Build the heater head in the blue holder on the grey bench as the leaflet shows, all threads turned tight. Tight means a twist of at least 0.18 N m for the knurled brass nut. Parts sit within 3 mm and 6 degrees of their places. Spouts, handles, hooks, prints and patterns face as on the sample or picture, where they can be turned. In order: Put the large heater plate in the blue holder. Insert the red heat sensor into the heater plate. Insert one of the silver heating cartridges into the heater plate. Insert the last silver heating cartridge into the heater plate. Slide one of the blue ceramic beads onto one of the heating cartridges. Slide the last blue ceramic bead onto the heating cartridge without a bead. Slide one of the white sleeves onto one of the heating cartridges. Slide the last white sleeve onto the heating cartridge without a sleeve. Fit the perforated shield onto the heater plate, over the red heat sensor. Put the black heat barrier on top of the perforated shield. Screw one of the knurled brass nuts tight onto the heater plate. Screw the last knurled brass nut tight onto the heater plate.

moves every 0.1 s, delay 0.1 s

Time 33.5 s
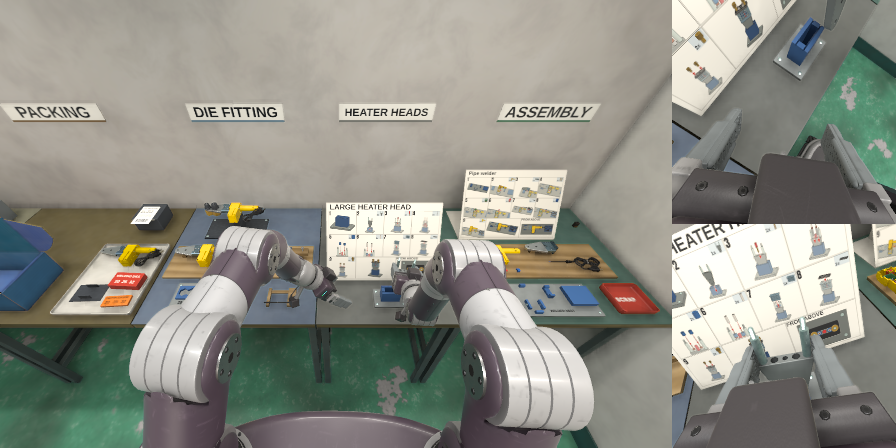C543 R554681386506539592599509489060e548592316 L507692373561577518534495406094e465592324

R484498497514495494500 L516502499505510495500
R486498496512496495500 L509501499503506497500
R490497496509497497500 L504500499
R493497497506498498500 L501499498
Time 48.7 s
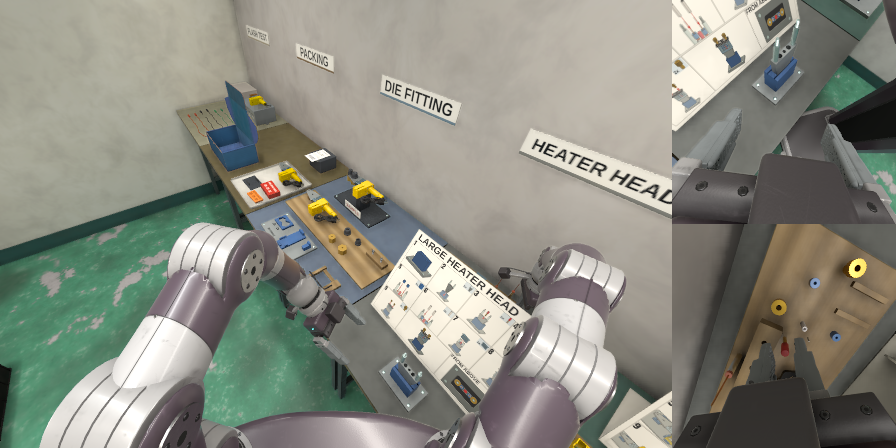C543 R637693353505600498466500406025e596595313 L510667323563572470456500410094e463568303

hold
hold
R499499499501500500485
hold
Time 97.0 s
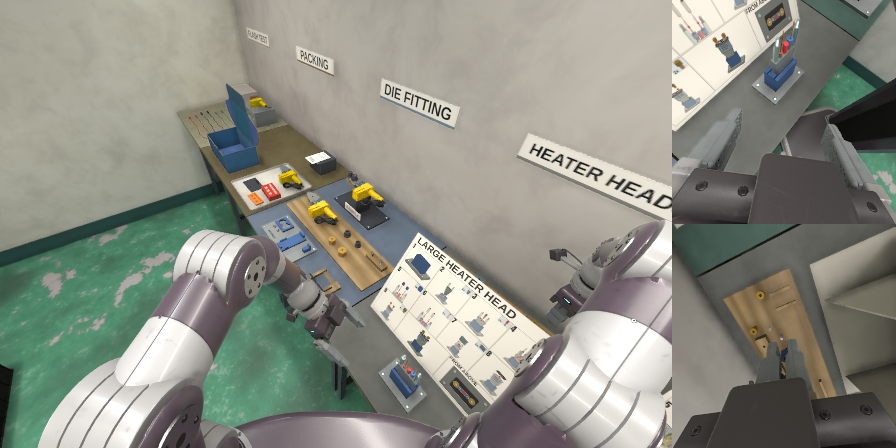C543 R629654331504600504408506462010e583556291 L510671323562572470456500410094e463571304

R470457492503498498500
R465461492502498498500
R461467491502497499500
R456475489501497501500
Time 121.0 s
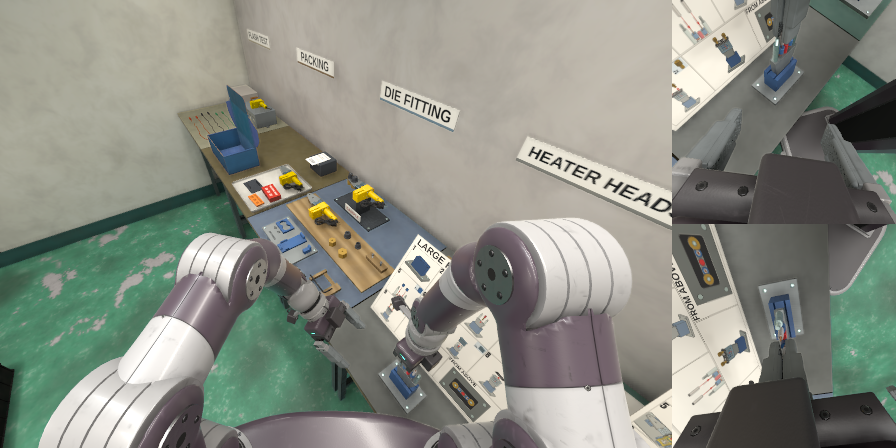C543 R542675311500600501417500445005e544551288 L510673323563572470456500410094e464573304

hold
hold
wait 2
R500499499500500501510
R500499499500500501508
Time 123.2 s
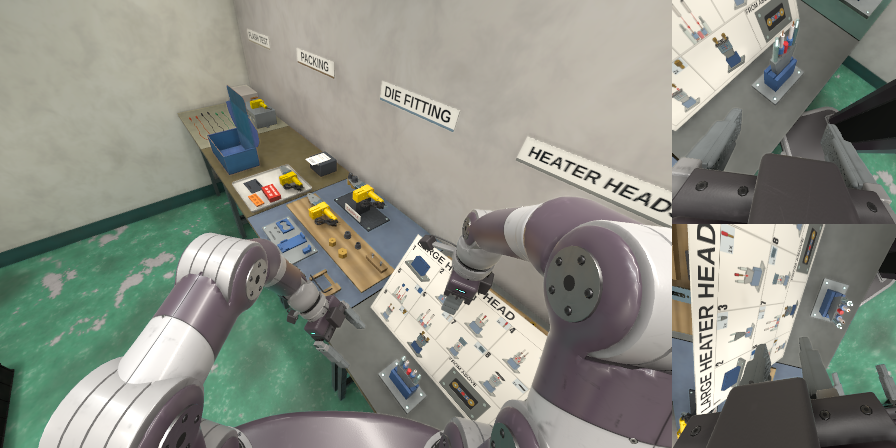C543 R567637336503600506454507411040e551541277 L510673323563572470456501410094e464573304

R535488536505485494504
R536492537504485494500
R536496537503485494505
R537501537503485495500
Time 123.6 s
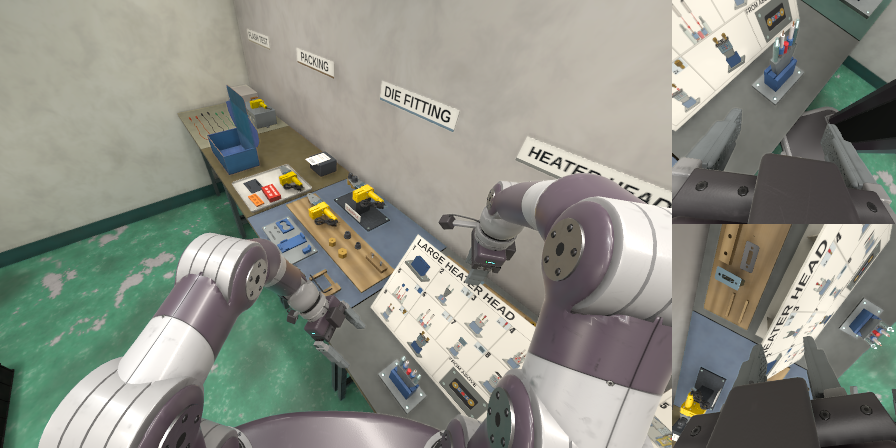C543 R583633352509599513476515404049e557545288 L510673323563572470456501410094e464573304

R536508536502485495505
R535515534501485495500
R531523532500485495505
R528530528499485496500
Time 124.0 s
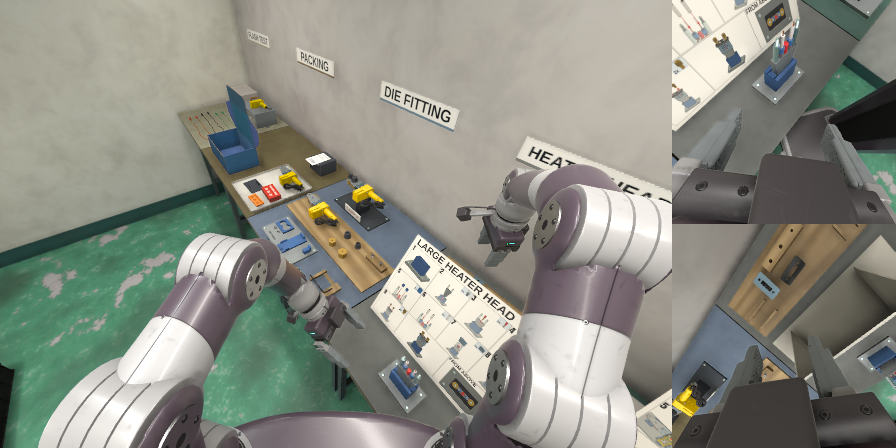C543 R598637367511598517499517401059e566554301 L510673323563572470456501410094e464573304

R524537524498485496504
R519542519497485497500
R514545514497485498500
R511548511496485498500
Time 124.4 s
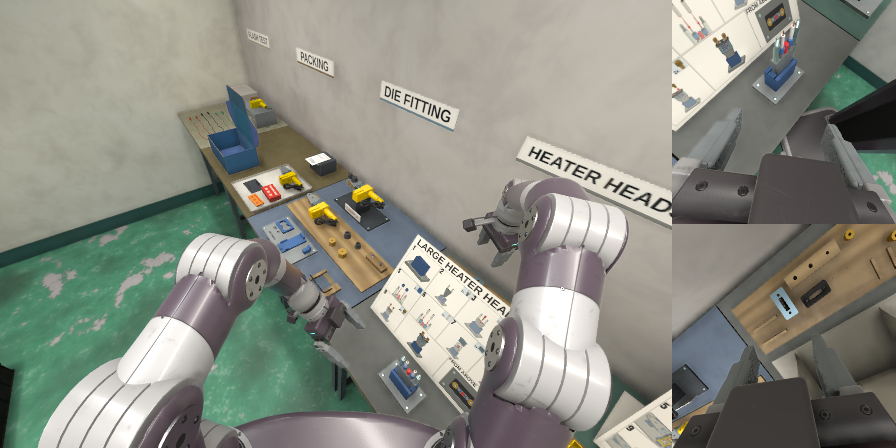C543 R607652376512598515520512403063e572565311 L510673323563572470456501410094e464573303

R508549508496485498500
R507550507496485499500
R506547506496485500500
R505544505496486500500
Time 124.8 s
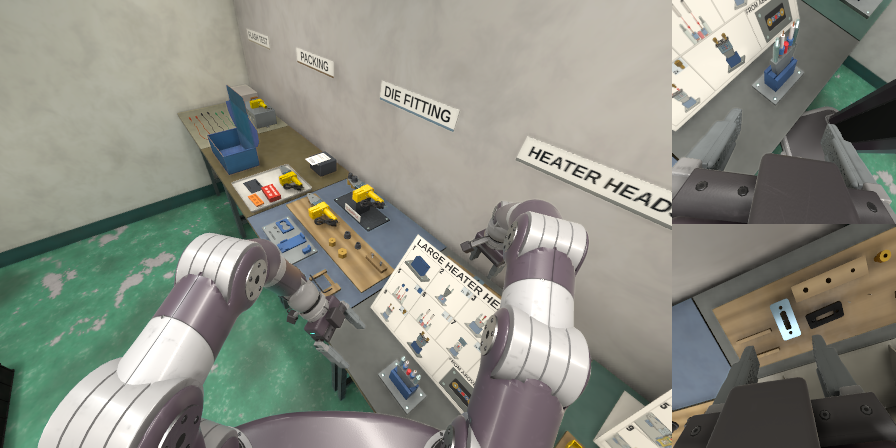C543 R612676381510599510544504410063e579586322 L510673322563572470456500410094e464573303

R504535503497490500500
R502523501498493500500
R500512500499496500500
hold
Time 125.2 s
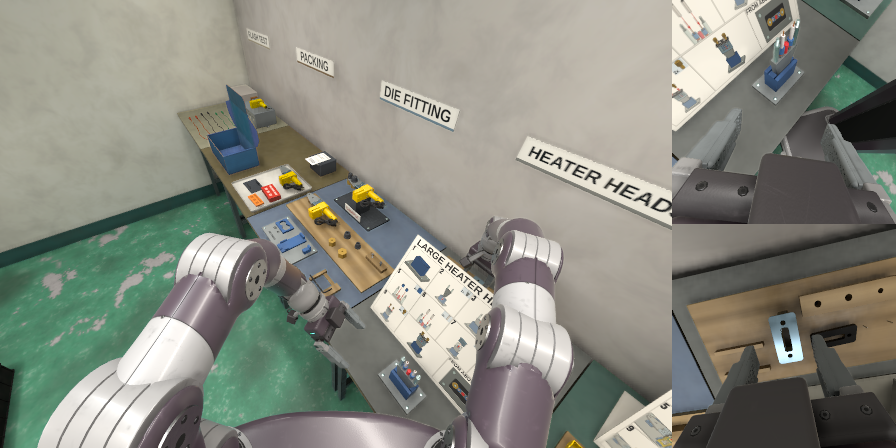C543 R613690382508599506556501417063e581597325 L510673322563572470456500410094e463573303

R499500499500500500500
R499499499
hold
R499501499500500500497
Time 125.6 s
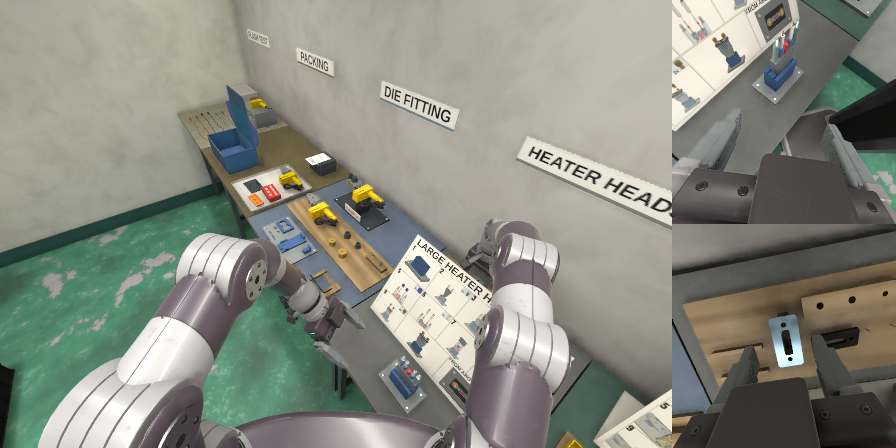C543 R614690382508599506557500418063e581597326 L510673322563572470456500410094e464573303

R500505498
R500508497500500499495
R500511497
R499512498
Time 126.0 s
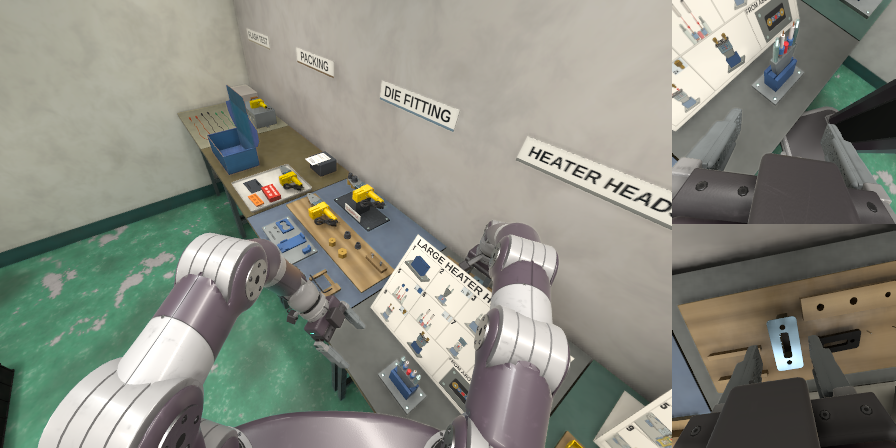C543 R614693382509599506557500418055e582600326 L510673322563572470456500410094e464573303

R499509499
R499505499
hold
R499499499500500500497
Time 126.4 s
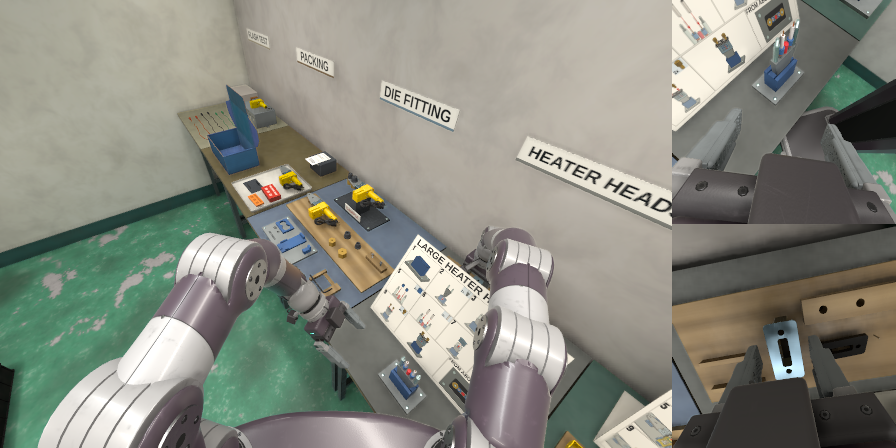C543 R614697382509599506557500418055e582602326 L510673322563572470456500410094e464573303

hold
R499499499500500500476
hold
hold
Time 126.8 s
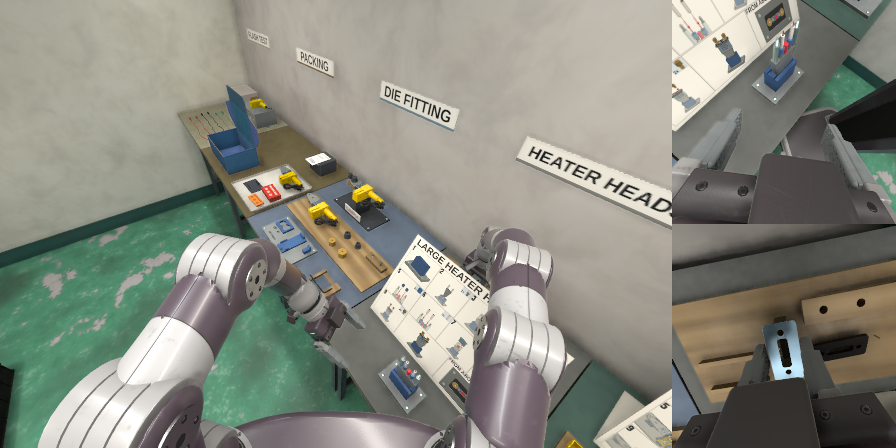C543 R614697382508599506557500418035e582602326 L510673322563572470456500410094e464573303

hold
R499499499500500500495
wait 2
R499492499
R499485499
R499476499502502499500
R499468498503504498500
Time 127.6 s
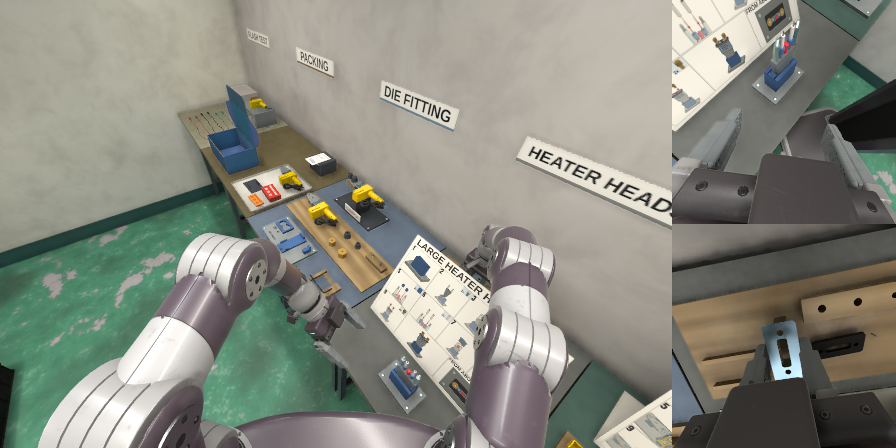C543 R614694382509599506556500417035e581597325 L510673322563572470456500410094e464573303

R495458495503508499500
R491452491503513500500
R488450488503515500500
R487449487503515499500
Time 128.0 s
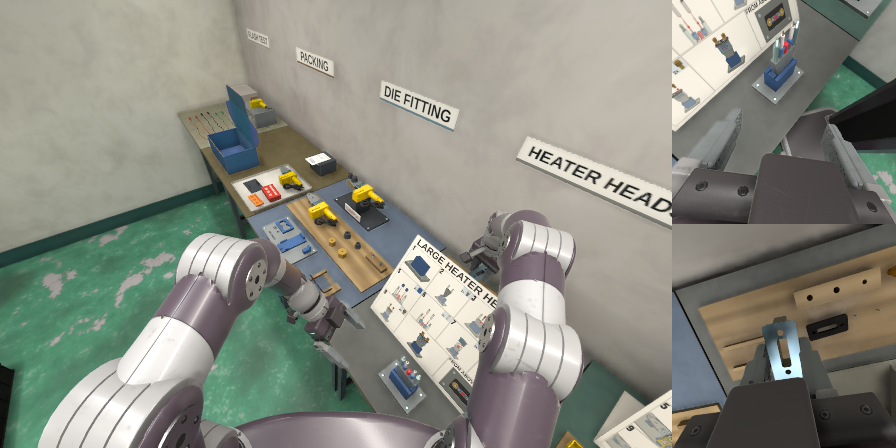C543 R612675379512599510543504410035e577579319 L510673322563572470456500410094e464573303

R487449487504515499500
R487449487505516500500
R486450486506516501500
R485449485506515500500
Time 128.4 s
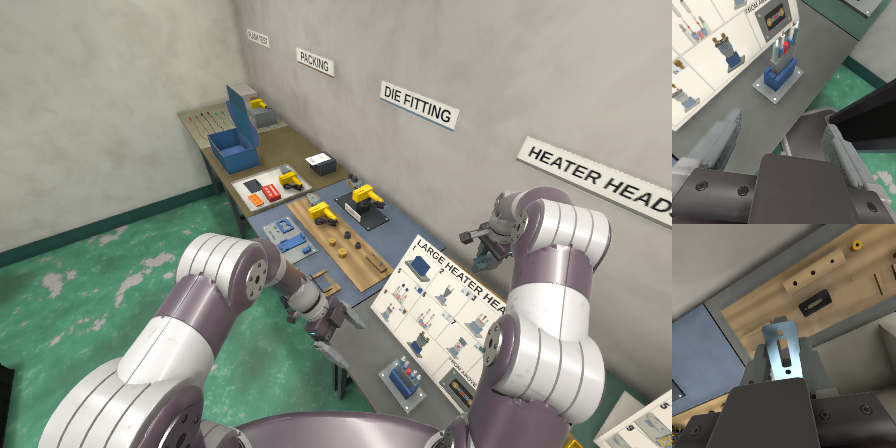C543 R606653374515598514521511403035e570562308 L510673322563572470456500410094e464573303

R483451483506515501500
R480455480506515502500
R475460475505516502500
R471467471504516503500
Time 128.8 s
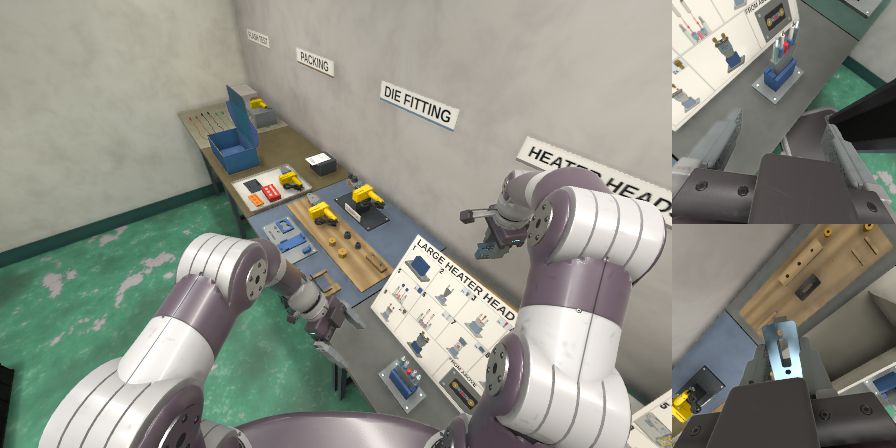C543 R599633366518596520498521402035e561549294 L510673323562572470456500410094e464573304

R467477467502515504500
R464487463501515505500
R463497461500515506500
R462506461499515506500
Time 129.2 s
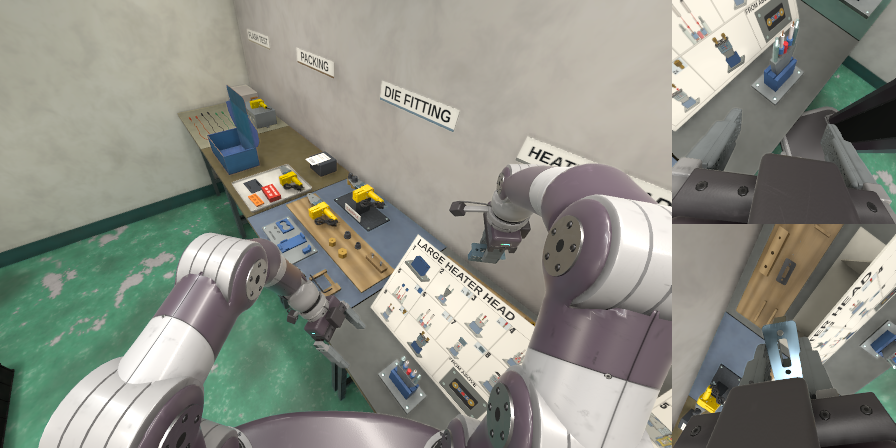C543 R586625354518596520478524405035e555543282 L510673323563572470456500410094e464573304

R463513461497515506500
R464517462495515507500
R464519463494515506500
R465521463494515505500
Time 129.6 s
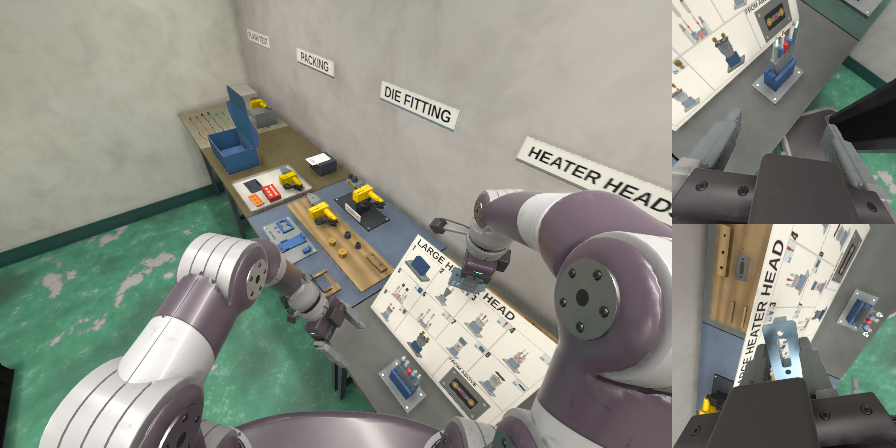C543 R568631335513599511452516414035e548540269 L510673323563572470456500410094e464573304

R466523463493515505500
R466525464492516505500
R468529466493516503500
R471532469495515502500
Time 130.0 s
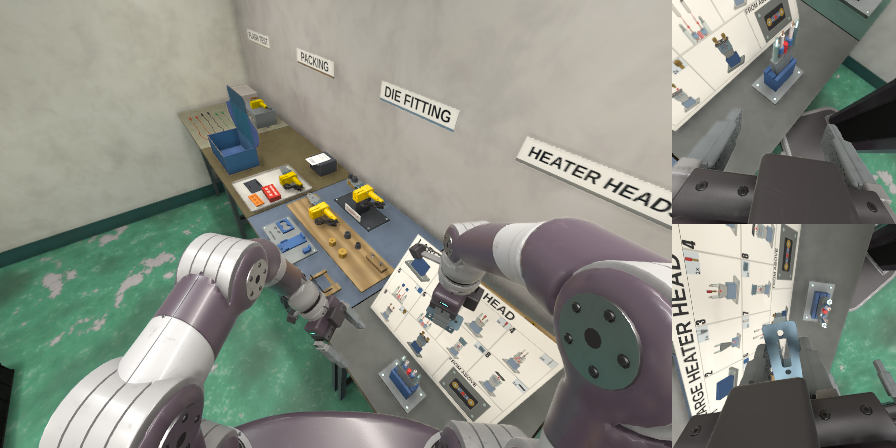C543 R553642320508600499432505427035e547541267 L510673323563572470456500410094e464573304

R476534474497514502500
R482533481499513502500
R489526489499509502500
R495517496500505501500
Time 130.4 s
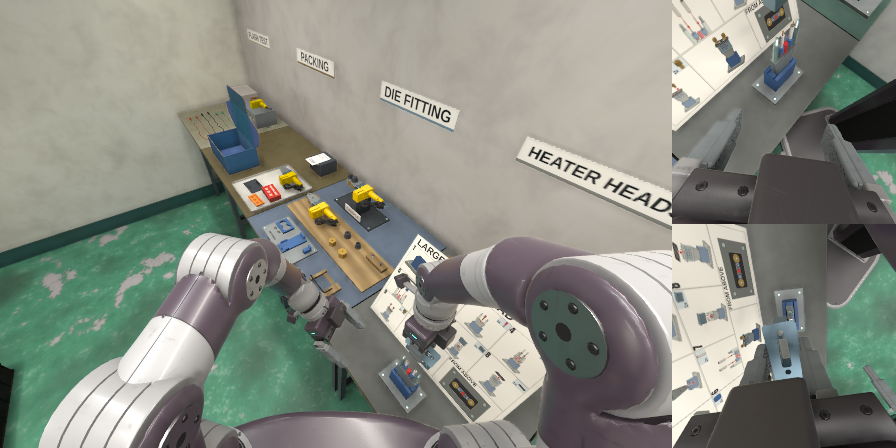C543 R544657310506600493419501442035e545544273 L510673323563572470456500410094e464573304

R498508499
R499502499500501500500
R500499499
hold
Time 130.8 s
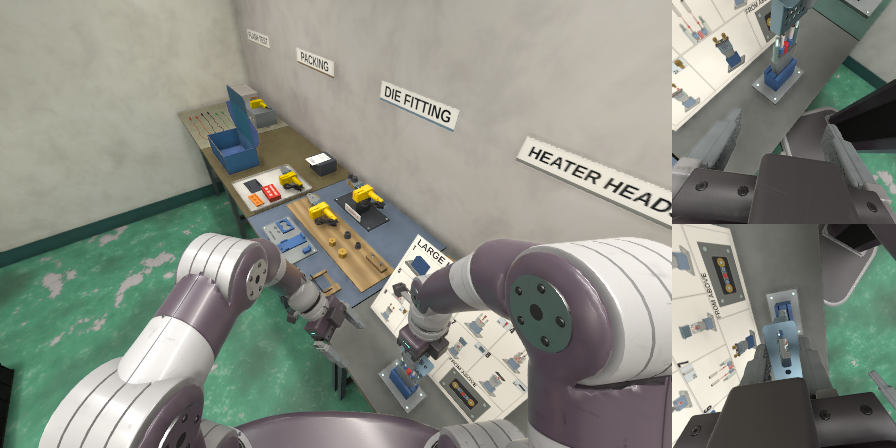C543 R543660310505600493417500444035e545545275 L510673323563572470456500410094e464573304

hold
hold
R499502499500500501500
R499505500499500501500
R499506500
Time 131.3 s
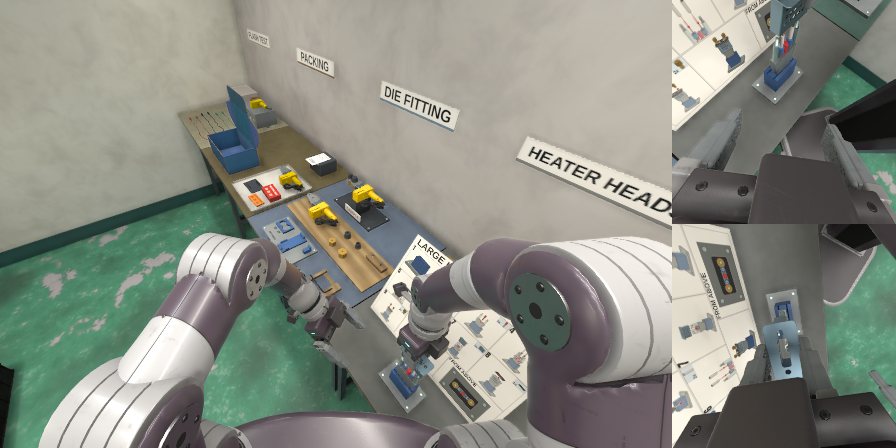C543 R543661310504600492417499444035e545546277 L510673323563572470456500410094e464573304

R499507499
R499512499
R499516499
R500518500
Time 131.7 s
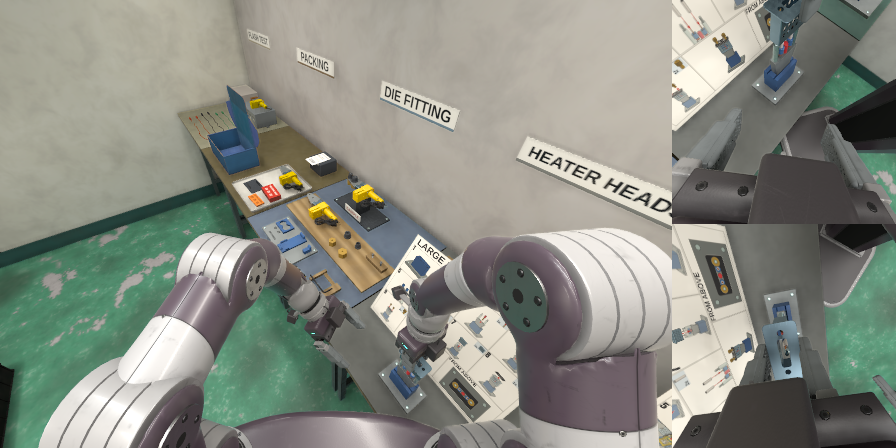C543 R543666310504600492417499444035e544548282 L510673323563572470456500410094e464573304

R500518500
R499516499
R499513499
R500509499
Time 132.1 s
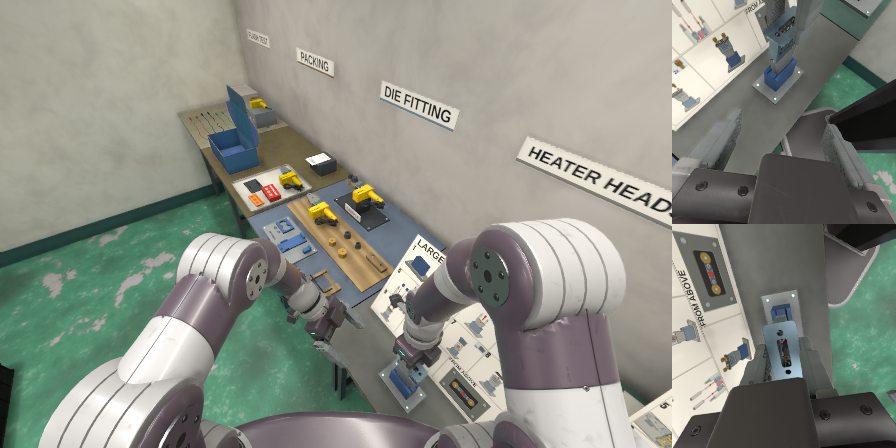C543 R543674310504600492417499445035e543553289 L510673323563572470456500410094e464573304

R500507499
R500504499500500501500
hold
R499499499
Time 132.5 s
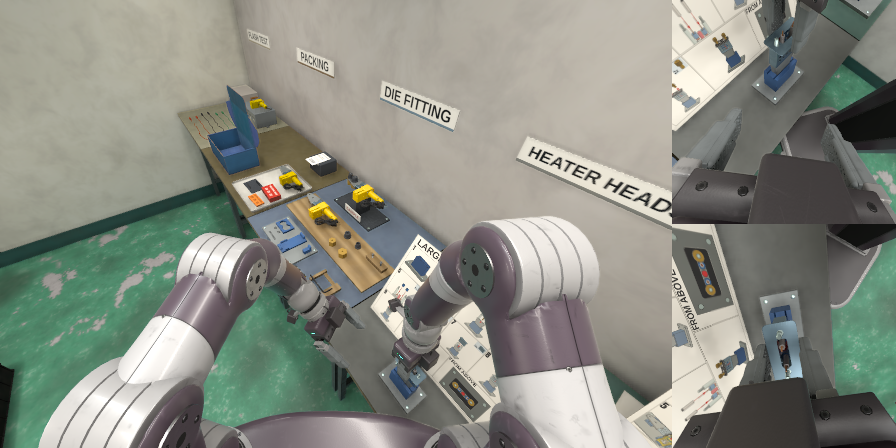C543 R543677310503600492417498445035e543554291 L510673323563572470456500410094e464573304

hold
hold
R500499499
R500499499500500500510
R500499499500500500508
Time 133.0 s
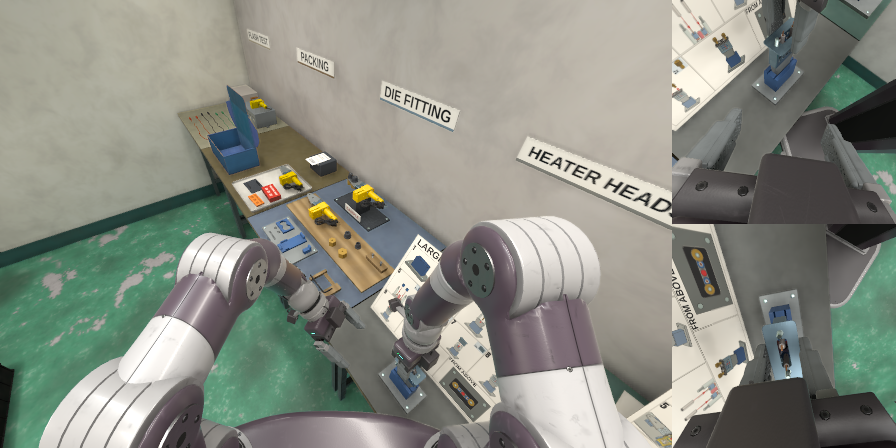C543 R543677310503600492417498445035e543554291 L510673323563572470456500410094e464573304

hold
hold
R500498499
R500493499
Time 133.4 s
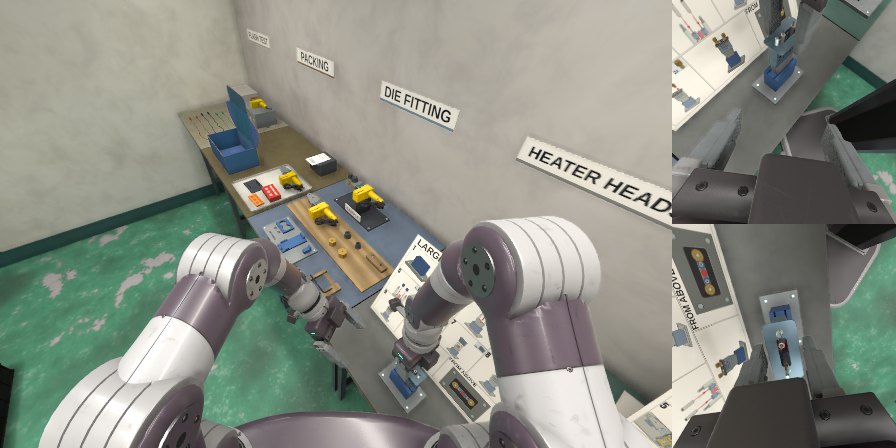C543 R543677310503600492417498445043e543554290 L510673323563572470456500410094e464573304

R500486499
R501477499500497500500
R503468502500494500506
R511462507500491500500
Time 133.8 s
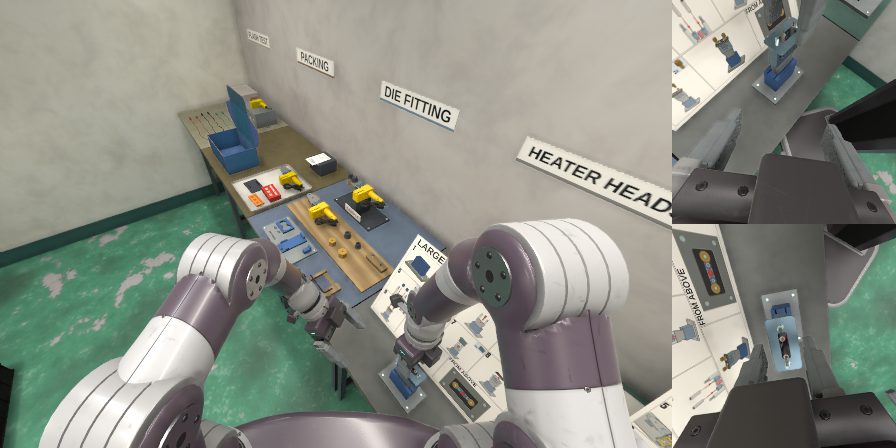C543 R544669310503600492419498442043e545548282 L510673323563572470456500410094e464573304

R520459513500487500511
R527461518500485500500
R531462522501484500505
R534465524502484499500
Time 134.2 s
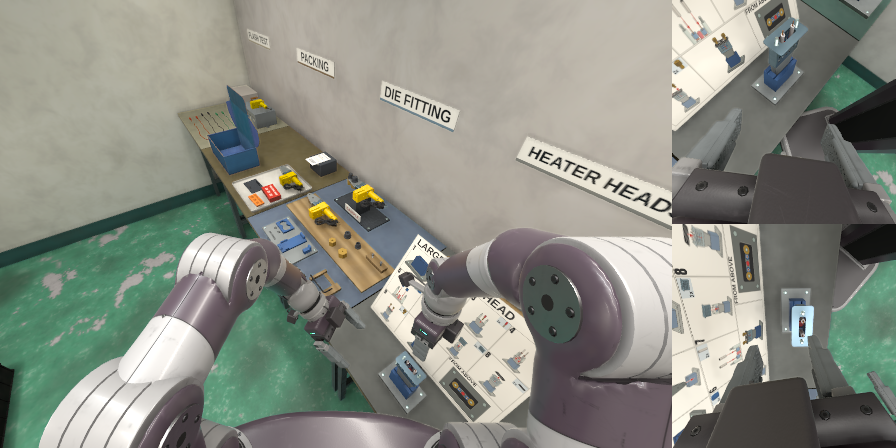C543 R553651317503600494432498427059e548542273 L510673323563572470456500410094e464573304

R536468525503484498505
R537472526505484497500
R539476529506484496505
R541480530506484495500
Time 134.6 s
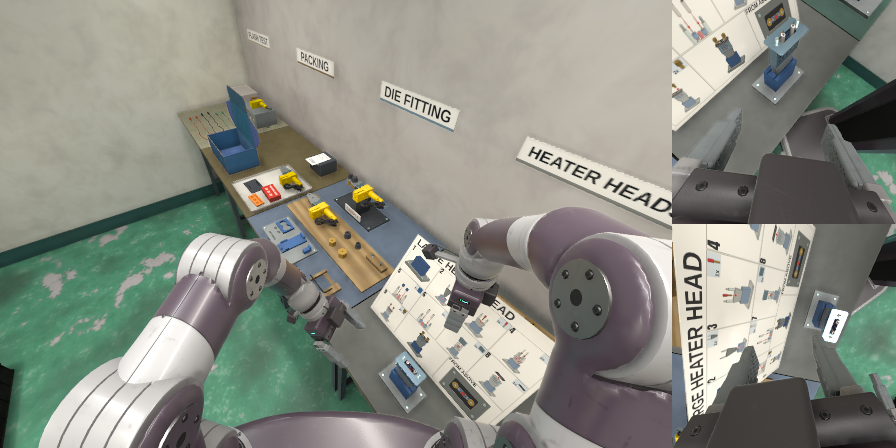C543 R568638329506600502452505413069e551541273 L510673323563572470456500410094e464573304

R543483531505484495505
R544488531504485495500
R544492531503484495505
R544498531502484495500
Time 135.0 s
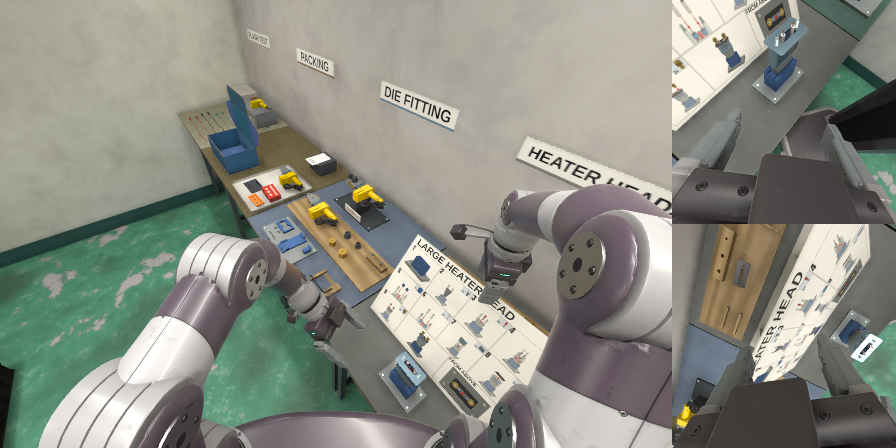C543 R587632342510599511474513404079e557543281 L510673323563572470456501410094e464573304

R543504530501485495505
R542513529499485495500
R538521526498484496505
R532532521498484498500
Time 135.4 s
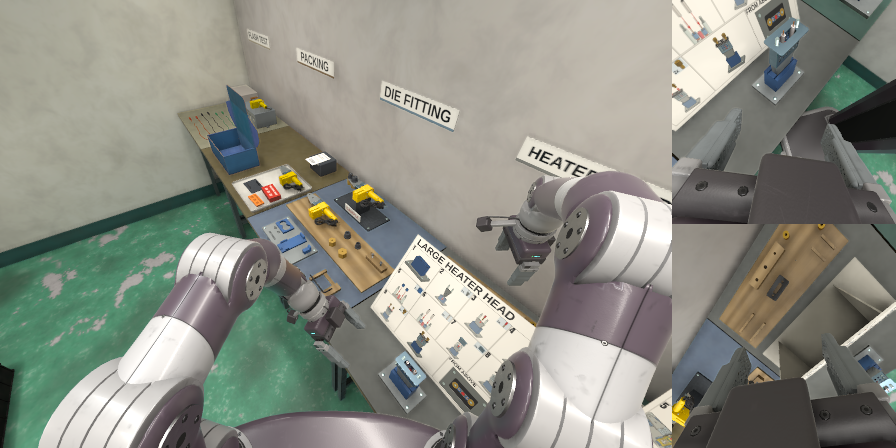C543 R606636355513598513498513401089e568551295 L510673323563572470456501410094e464573304

R525541517497484499505
R517546511495485500500
R510550506494485501500
R504552502494484501500
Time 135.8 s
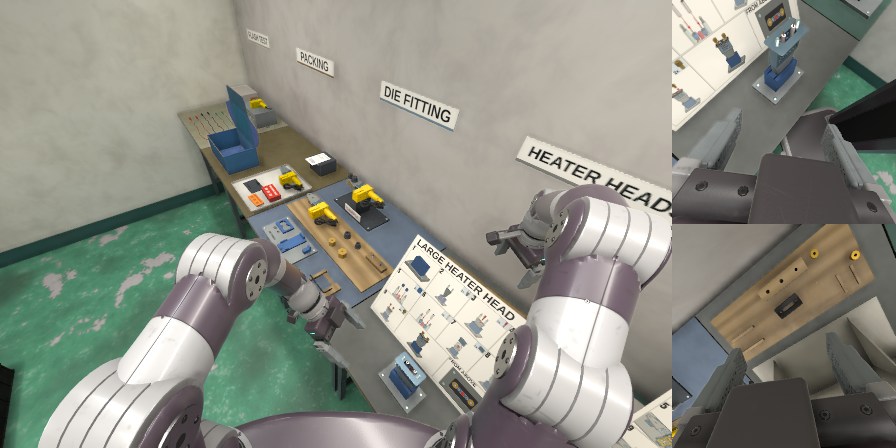C543 R616654362510599508522506403094e578565307 L510673323563572470456500410094e464573304

R500553499494484502500
R499553498494484503500
R499553498495484503500
R499549498497486502500
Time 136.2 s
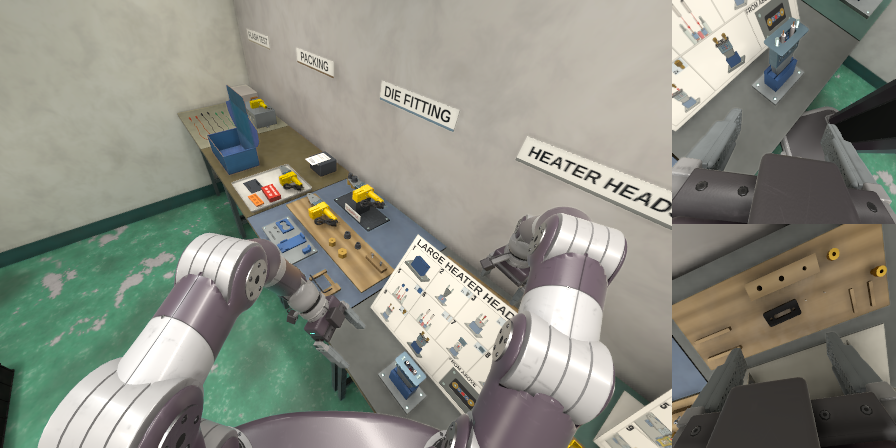C543 R616678362504600501545499411094e584581315 L510673323563572470456500410094e464573304

R499545498498487502500
R499532499499490501500
R499519499500494500500
R498509499
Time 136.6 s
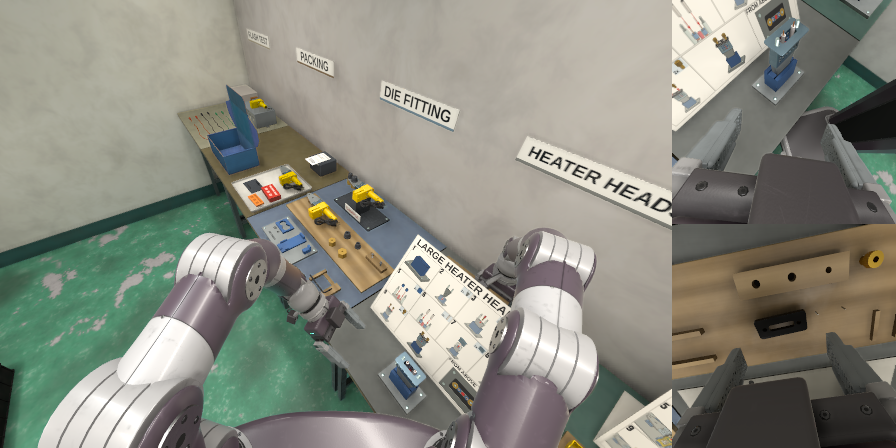C543 R616694362502600498560497420094e586591319 L510673322563572470456500410094e463573303

hold
R499499499
hold
R500500499500500500496
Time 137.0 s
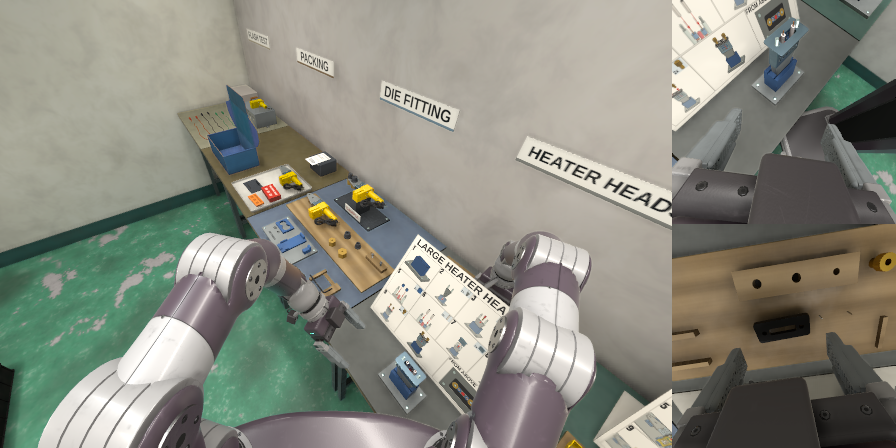C543 R616696362502600498560497420094e586592319 L510673322563572470456500410094e464573304

R500504499501499501500
R499509498501499501493
R499514498
R499517499501500501500
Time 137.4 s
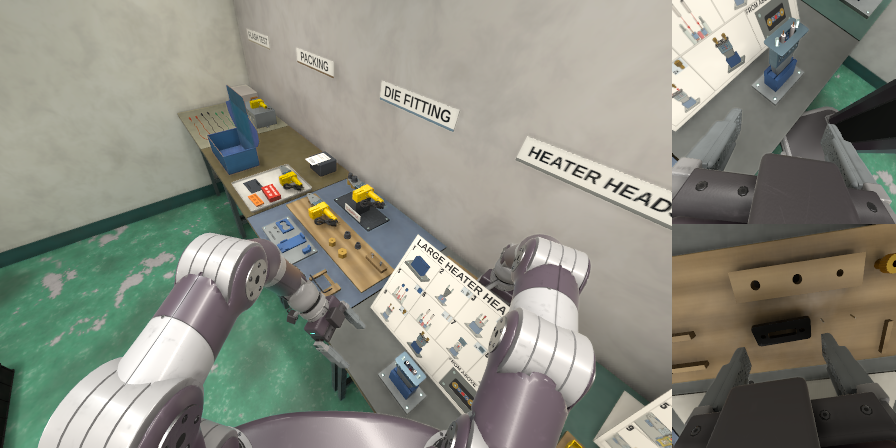C543 R616700361501600499561498421083e587595320 L510673323563572470456500410094e464573304

R499514499
R499510499
R499504499
R499500499500500500497
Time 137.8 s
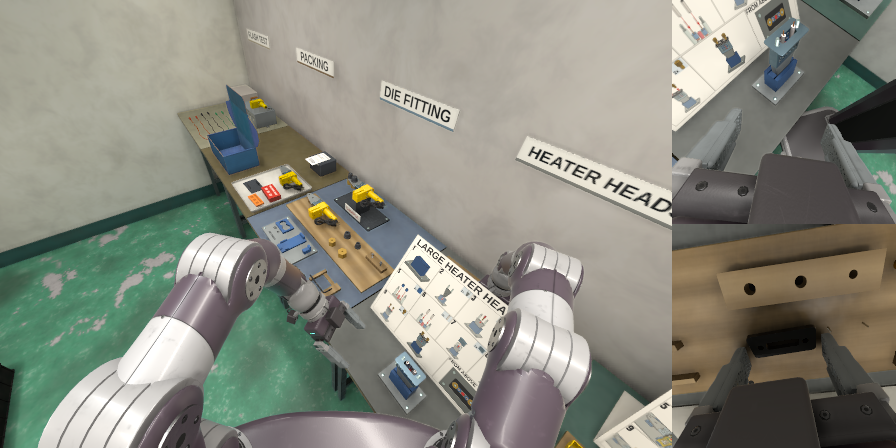C543 R616706361500600499561500421083e588599320 L510673322563572470456500410094e464573303

hold
R499499499500500499485
hold
hold
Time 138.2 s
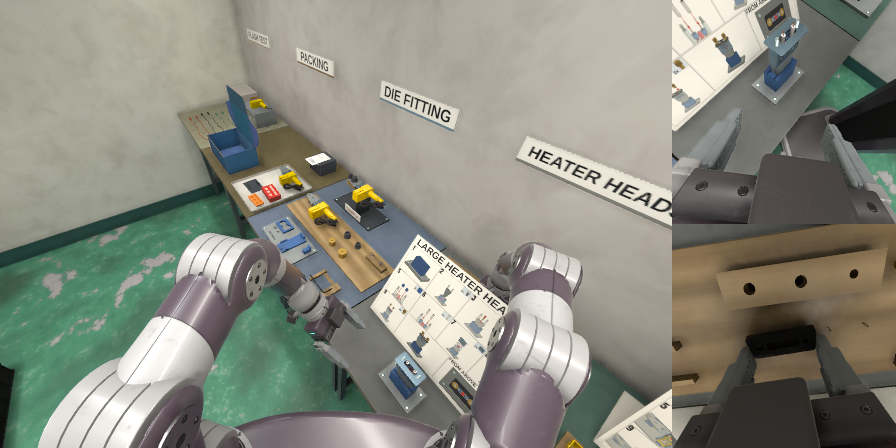C543 R616705361501600499561499421071e588599320 L510673323563572470456500410094e464573304

hold
R499499499500500500493
R499499499500500500504
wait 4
R499492499
R500484499
R499475499
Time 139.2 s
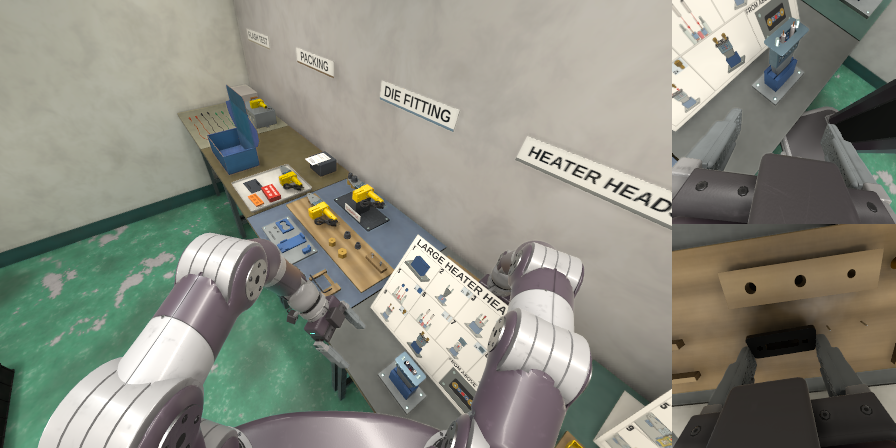C543 R616703361501600499561499421071e588598320 L510673322563572470456500410094e463573303

R499467499501500500500
R499457499502501500500
R499449499502501500500
R499445499503500500500
